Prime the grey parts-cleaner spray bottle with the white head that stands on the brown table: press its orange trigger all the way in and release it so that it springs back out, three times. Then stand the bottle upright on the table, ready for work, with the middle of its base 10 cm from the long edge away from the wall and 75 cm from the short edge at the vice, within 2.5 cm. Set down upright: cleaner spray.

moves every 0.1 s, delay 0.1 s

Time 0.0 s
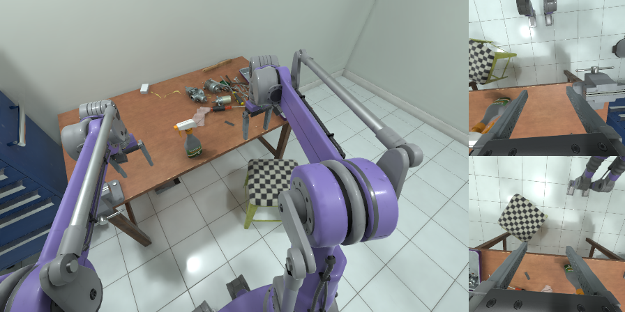C552 R519636383500600500416500446080e531559280 L416648350500600500416500445080e448569252

hold
R497501501501500501500
R492503502503500502500
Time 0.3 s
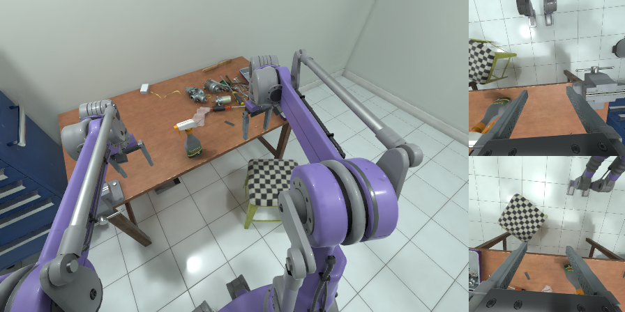C552 R519636383500600501416500446080e531559280 L416648350500600500416500446080e448569252

R482507505508500505500
R472512508512500508500
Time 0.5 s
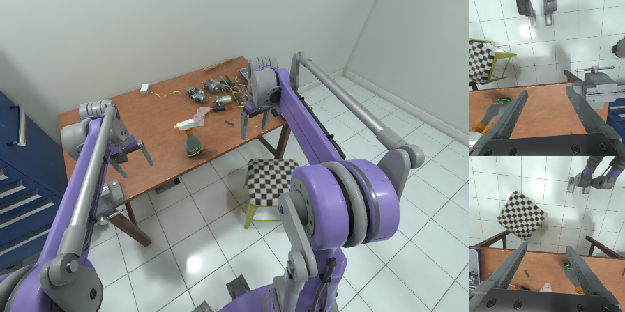C552 R515637384496600506416500446080e531558278 L416648350500600500416500446080e448569252

R467514509515500509500
R465514510515500510500
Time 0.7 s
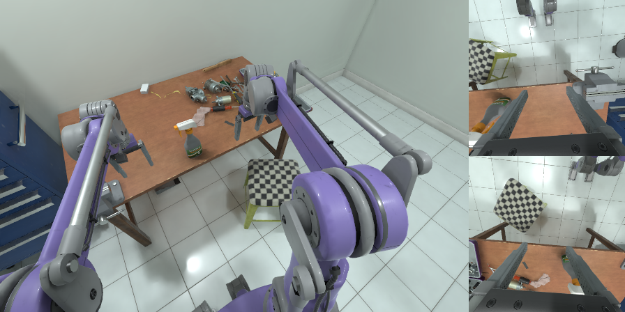C552 R510640386491599514416500446080e531558277 L416648350500600500416500446080e448569252

R465513510515500510500
R465513510516500510500
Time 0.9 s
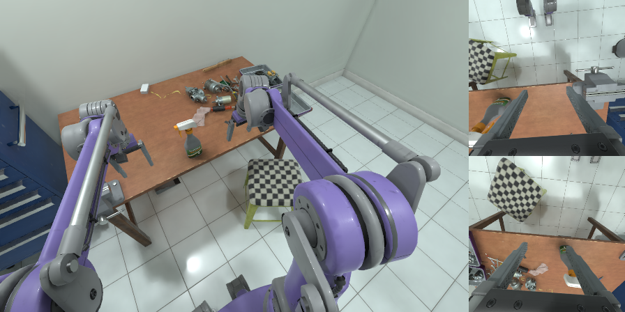C552 R502643388484595525416500446080e531557274 L416648350500600500416500446080e448569252

R465513510516500510500
R465513510515500510500
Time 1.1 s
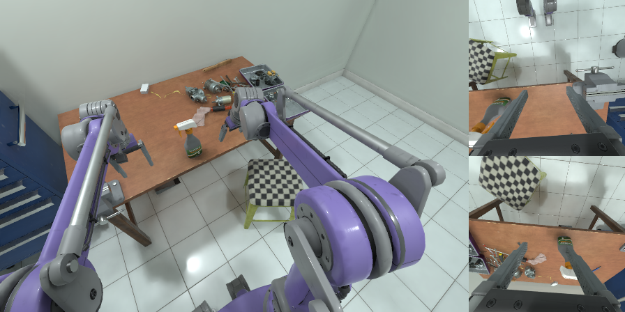C552 R494646390477590536416500446080e531557272 L416648350500600500416500446080e448569252

R466512510515500510500
R466512510515500510500
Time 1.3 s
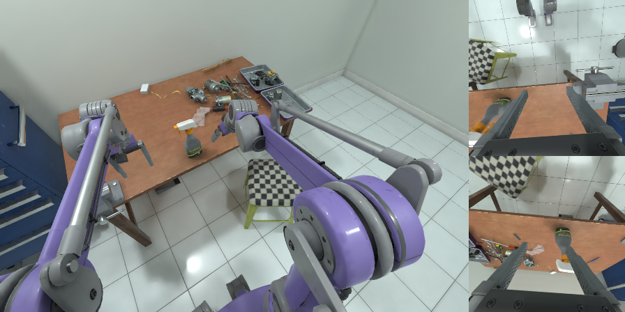C552 R486649392470583546416500446080e531557272 L416648350500600500416500446080e448569252

R466512509515500510500
R466512509515499510500
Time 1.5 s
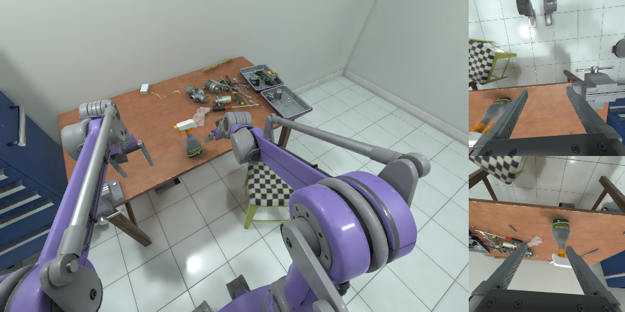C552 R479652395464575556416500446080e530557273 L416648350500600500416500446080e448569252

R466511509515499510500
R466511509515500510500
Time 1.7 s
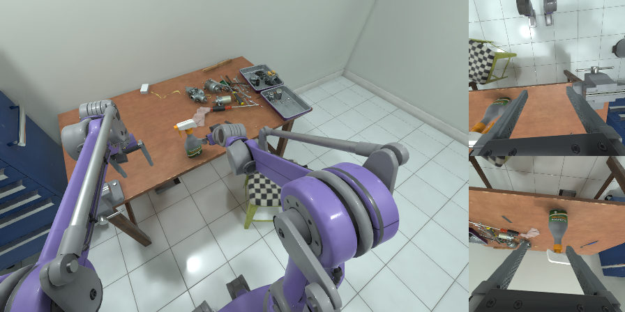C552 R471654397459565564416500445080e529558277 L416648350500600500416500446080e448569252

R467511508515500510500
R468510507514500509500
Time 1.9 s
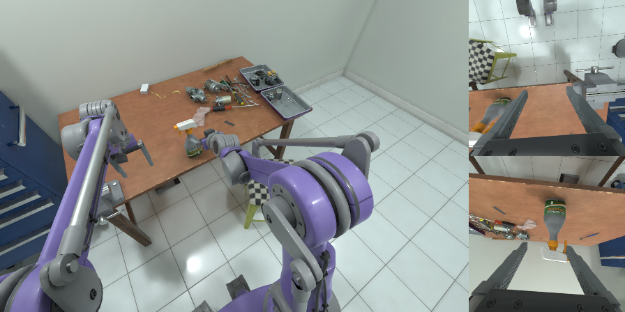C552 R463657398454554571416500446080e525560282 L416648350500600500416500446080e448569252

R473508506512500508500
R479507504509500506500
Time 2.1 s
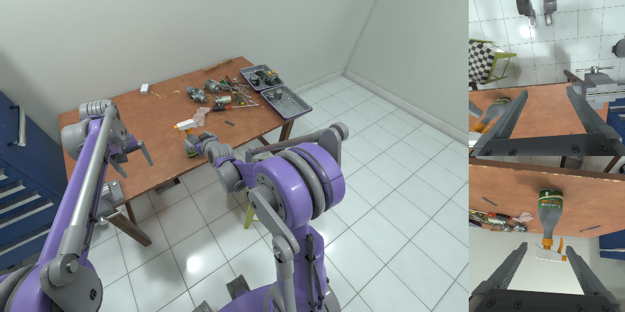C552 R457659400451543576416500446080e521563288 L416648350500600500416500446080e448569252

R487505502506500504500
R493502501
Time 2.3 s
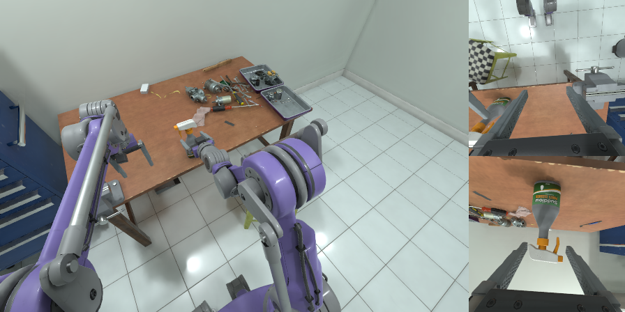C552 R453660401449536578416500446080e518566293 L416648350500600500416500446080e448569252

R498500501501500501500
hold
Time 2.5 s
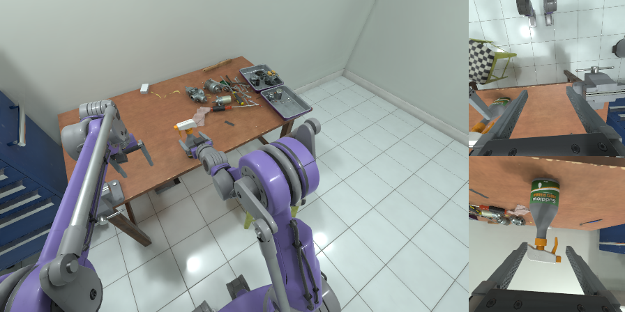C552 R452660401449534579416500446080e516567295 L416648350500600500416500446080e448569252

hold
R495503508
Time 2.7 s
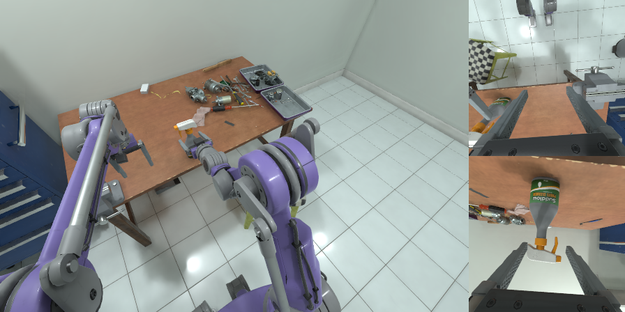C552 R452660401449534579416500446080e516567295 L416648350500600500416500446080e448569252

R490506516
R485510524
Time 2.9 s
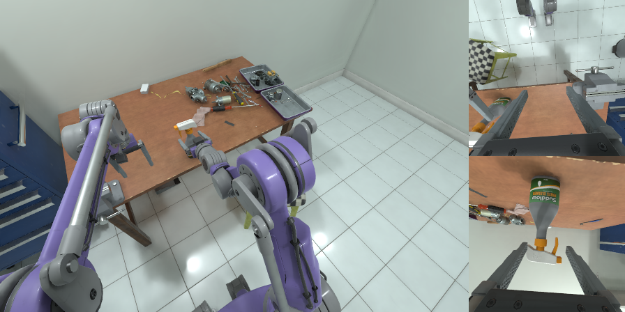C552 R450661403449534579416500446080e515568296 L416648350500600500416500446080e448569252

R482512528
R485511525
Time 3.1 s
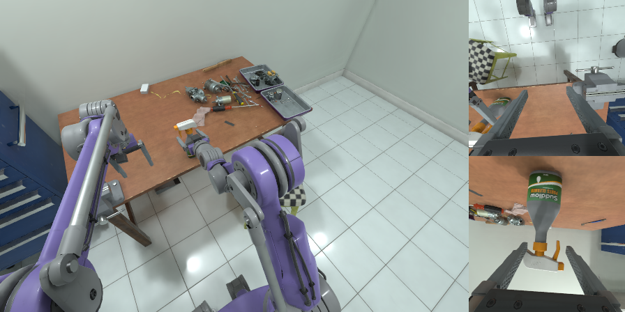C552 R447663409449534579416500446080e513571300 L416648350500600500416500446080e448569252

R490508519
R495504511
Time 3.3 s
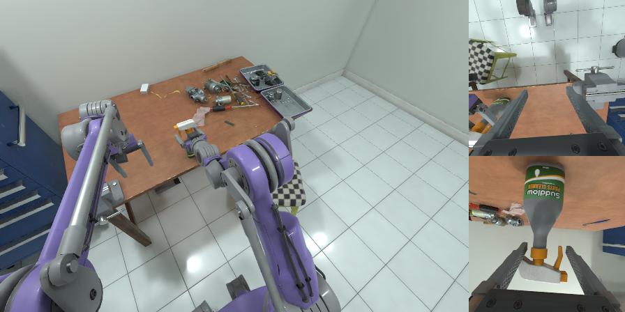C552 R444666414449534579416500446080e511575304 L416648350500600500416500446080e448569252

R498501504
R499500501
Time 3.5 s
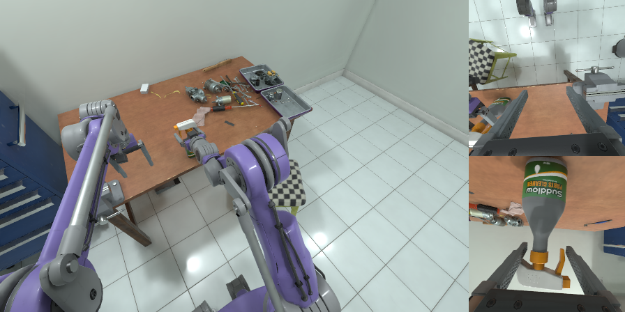C552 R443666416449534579416500446080e510577306 L416648350500600500416500446080e448569252

hold
hold
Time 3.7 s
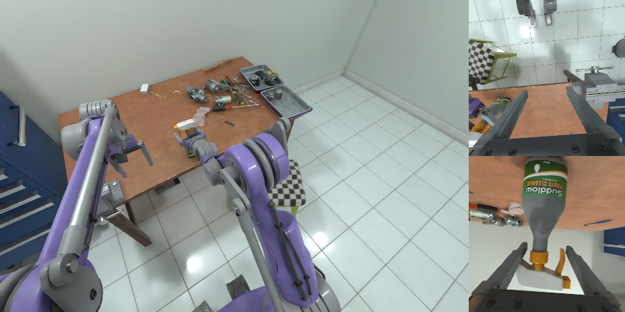C552 R442666416449534579416500446080e510577306 L416648350500600500416500446080e448569252

hold
R500500500500499500460
hold
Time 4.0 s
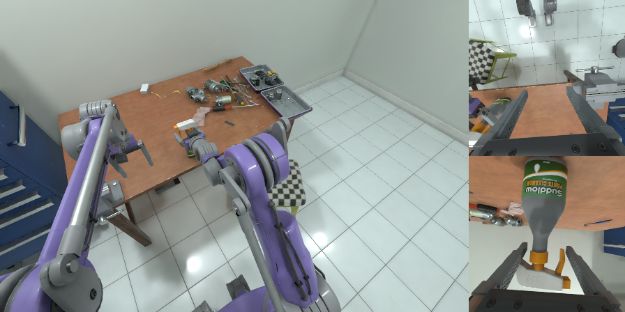C552 R442666416449534579416500446080e510577306 L416648350500600500416500446080e448569252

hold
hold
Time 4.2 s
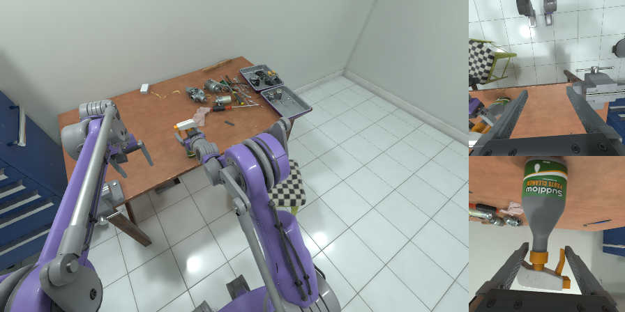C552 R442666416448534578417500445067e510577306 L416648350500600500416500446080e448569252

hold
hold
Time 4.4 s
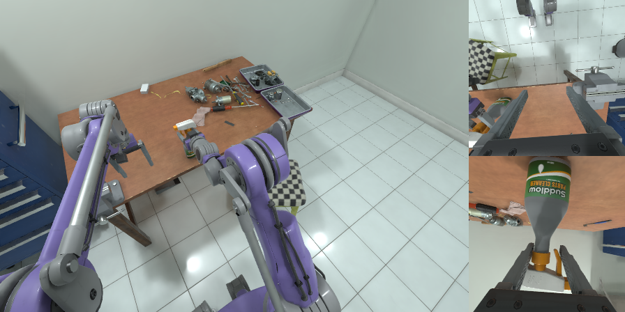C552 R442666416448534578417500445053e510577306 L416648350500600500416500446080e448569252

hold
hold
R500500500500500500527
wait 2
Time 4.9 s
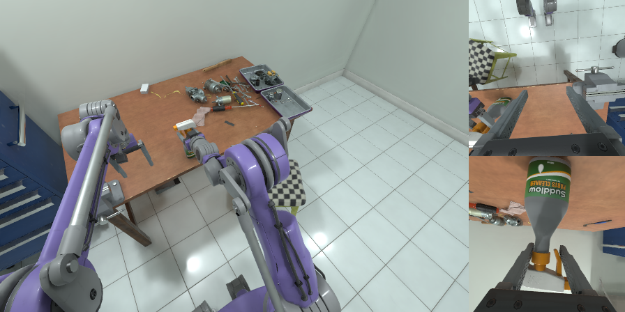C552 R442666416448534578417500445053e510577306 L416648350500600500416500446080e448569252

hold
hold
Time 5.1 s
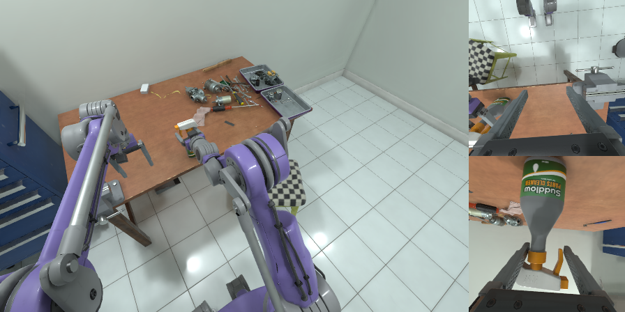C552 R442666416448534578417500445077e510577306 L416648350500600500416500446080e448569252

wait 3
R500500500500500500460
hold
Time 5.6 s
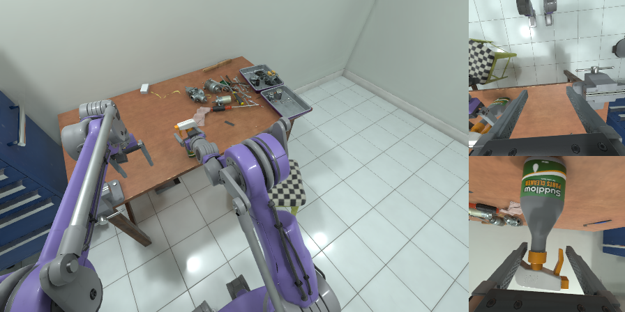C552 R442666416448534578417500445080e510577306 L416648350500600500416500446080e448569252

hold
hold
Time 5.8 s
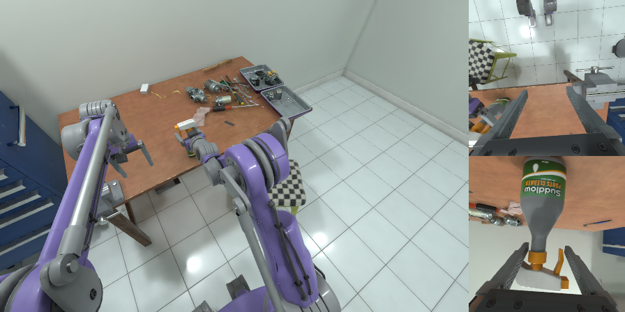C552 R442666416448534578417500445067e510577306 L416648350500600500416500446080e448569252

hold
hold
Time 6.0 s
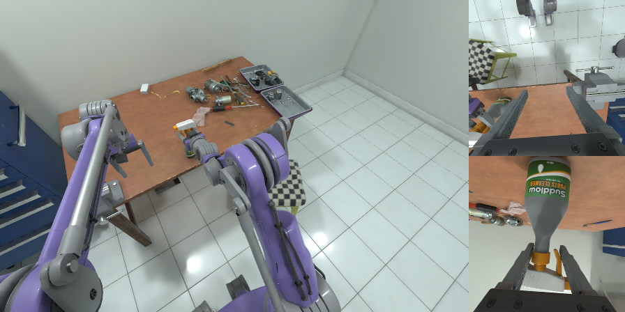C552 R442666416448534579417500445053e510577306 L416648350500600500416500446080e448569252

hold
hold
R500500500500500500527
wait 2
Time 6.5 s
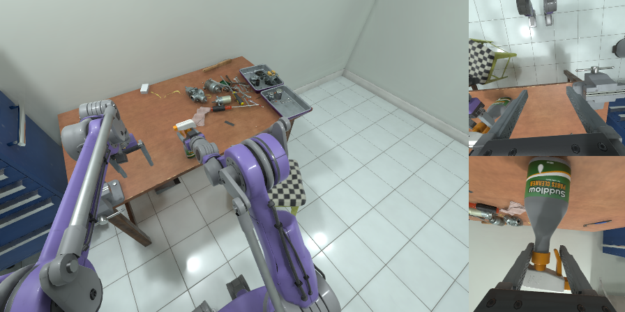C552 R442666416448534579417500445053e510577306 L416648350500600500416500446080e448569252

hold
hold
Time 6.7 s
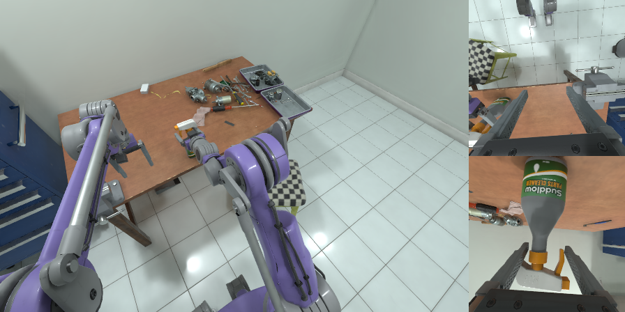C552 R442666416448534579417500445080e510577306 L416648350500600500416500446080e448569252

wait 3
R500500500500500500460
hold
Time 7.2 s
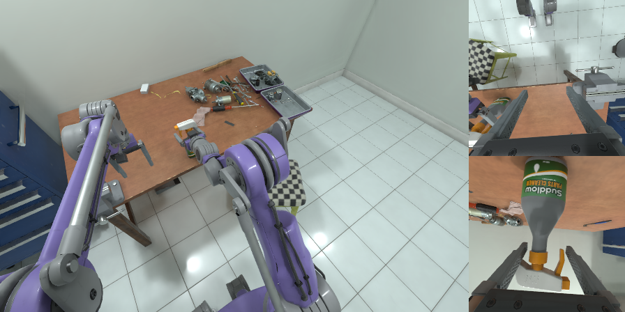C552 R442666416448534579417500445080e510577306 L416648350500600500416500446080e448569252

hold
hold
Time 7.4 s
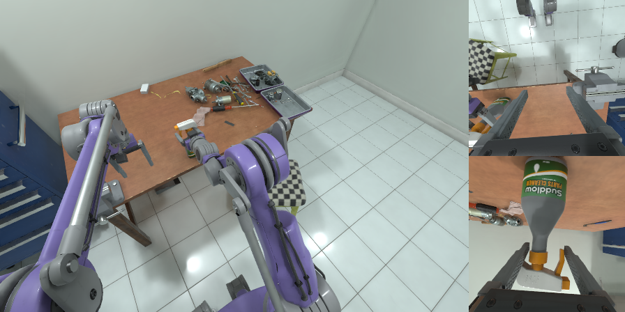C552 R442666416448534579417500445064e510577306 L416648350500600500416500446080e448569252

hold
hold
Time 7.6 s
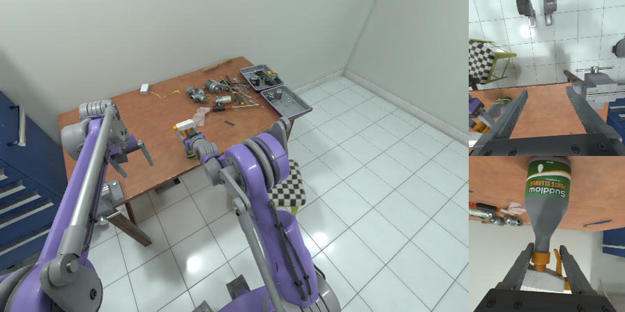C552 R442666416448534579417501445053e510577306 L416648350500600500416500446080e448569252

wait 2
R500500500499501501527
hold
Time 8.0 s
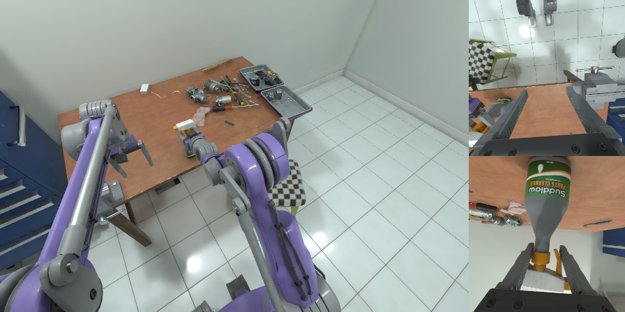C552 R442666416448534579417501445053e510577306 L416648350500600500416500446080e448569252

R500500499500500500500
hold
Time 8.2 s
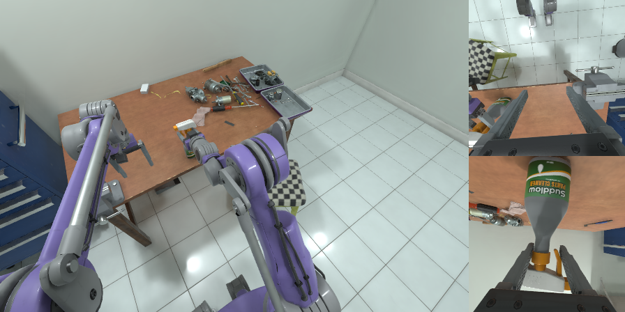C552 R442666416449534579416500446061e509577306 L416648350500600500416500446080e448569252

hold
hold
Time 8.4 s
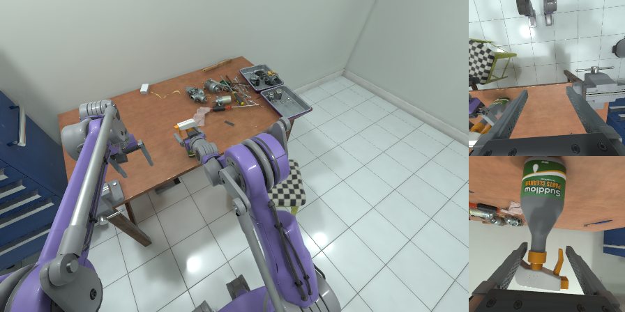C552 R442666416449534579416500445080e510577306 L416648350500600500416500446080e448569252

R500505500
R500514500
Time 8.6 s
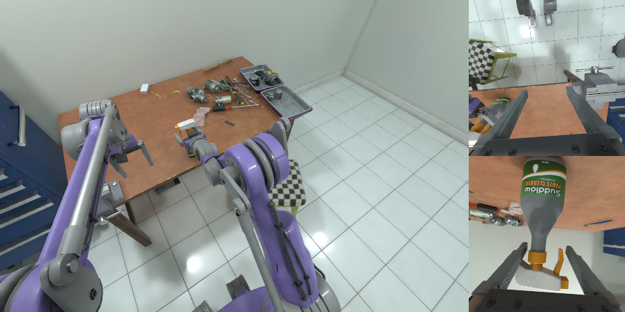C552 R442666416449534579416500445080e510577306 L416648350500600500416500446080e448569252

R503517502
R507512505
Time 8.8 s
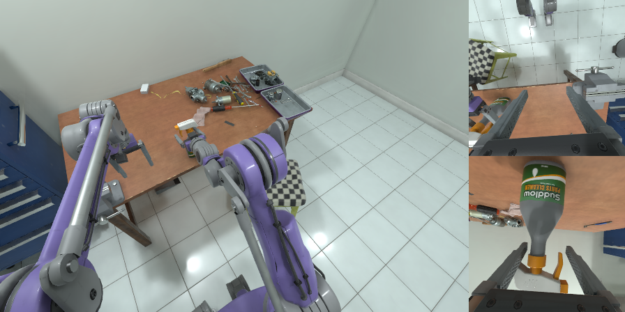C552 R443670416449534579416500445080e508580309 L416648350500600500416500446080e448569252

R508505505
R506502503
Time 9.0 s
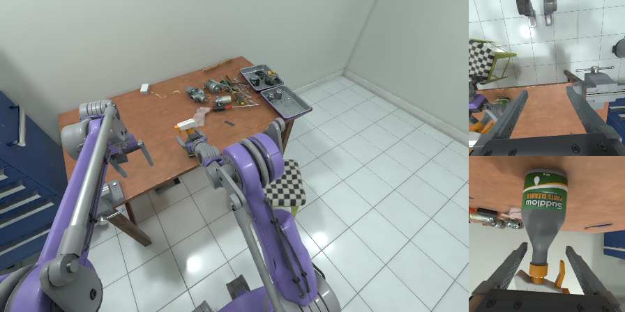C552 R444672417449534579416500445080e508580309 L416648350500600500416500446080e448569252

R503500502
hold
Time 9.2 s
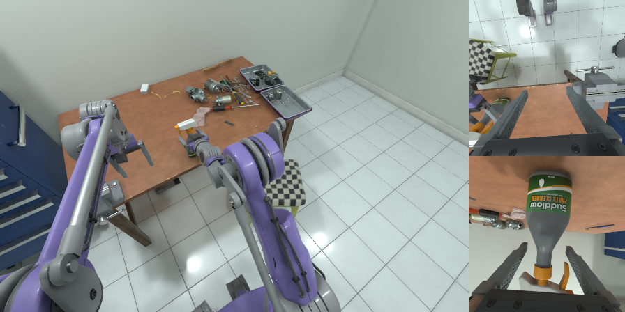C552 R445673418449534579416500445080e509581310 L416648350500600500416500446080e448569252

R500500500
hold
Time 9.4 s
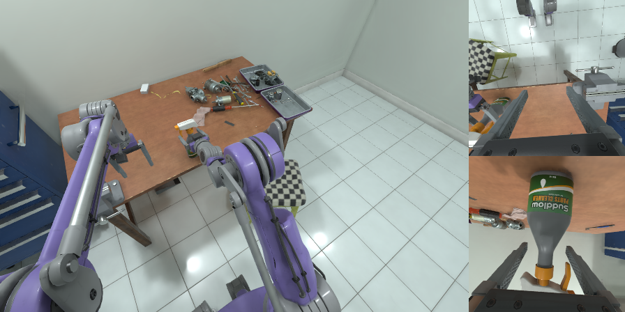C552 R446672418449534579416500445080e509580310 L416648350500600500416500446080e448569252

hold
R500500500500500500460
R500500500500500500460
R500500500500500500460
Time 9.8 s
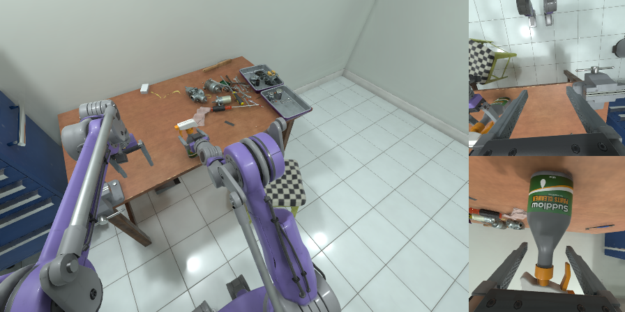C552 R446672418449534579416500445073e509580310 L416648350500600500416500446080e448569252

R500500500500500500460
R500500500500500500464
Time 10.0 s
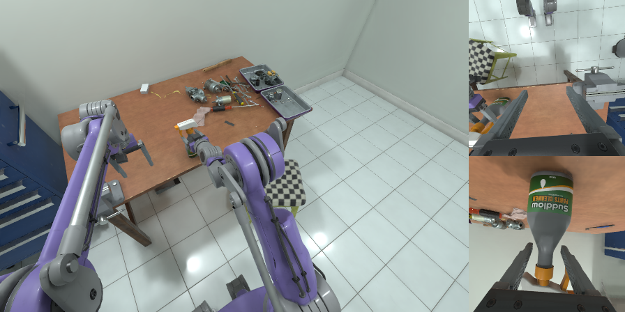C552 R446672418449534579416500445051e509580310 L416648350500600500416500446080e448569252

hold
hold
